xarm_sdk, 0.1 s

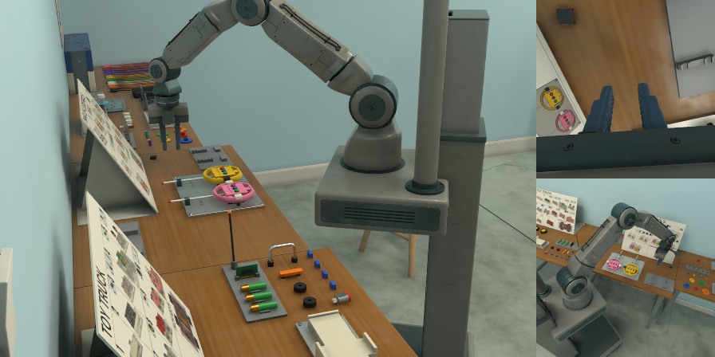R 644 -79 67, 0 0 -100, -94 -34 0, 27. Base. Camera -95 1601 674, 24 -90 -37, -97 -25 -3
arm.set_servo_cartesian([644.5, -79.5, 67.0, 180.0, 0.3, -70.4])
arm.set_gripper_position(207)
base.move(0.0, 0.0, 0.0)

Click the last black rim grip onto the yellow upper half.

arm.set_servo_cartesian([692.1, -109.6, 62.3, 180.1, 0.2, -72.9])
